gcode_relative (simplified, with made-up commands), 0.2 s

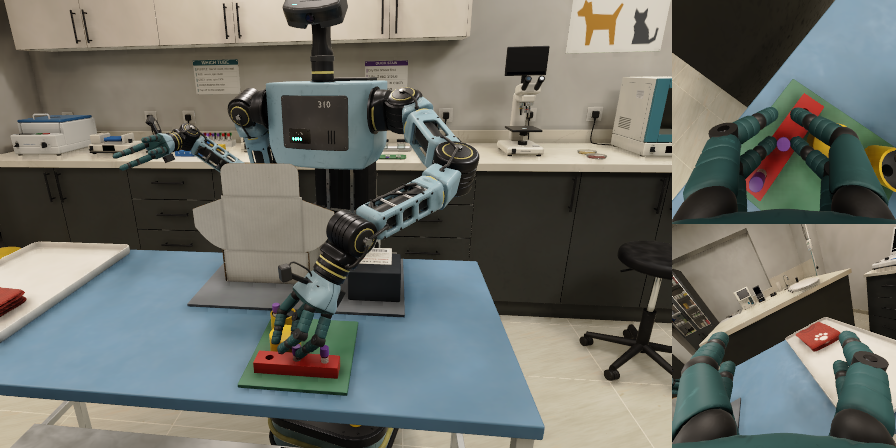R 292 -479 300, 100 0 -7, -3 -92 -38, 112, tips 19 -66 131, 19 66 131, -19 66 131, -19 -66 131. L 642 191 66, 45 -36 -82, -63 -78 0, 12, tips 19 14 131, 19 -14 131, -19 -16 131, -19 15 131. Base. Camera 1207 529 514, -87 -37 -33, -39 92 -2

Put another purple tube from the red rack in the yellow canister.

T2 G91 G1 X0.0 Y0.0 Z0.0 A0.0 B0.0 C0.0 S1.6
T2 M100 (thumb) 0.0 -3.1 0.0
T2 M100 (index) 0.0 3.6 0.0
T2 M100 (middle) 0.0 -0.2 0.1
T2 M100 (ring) 0.0 -0.2 -0.4
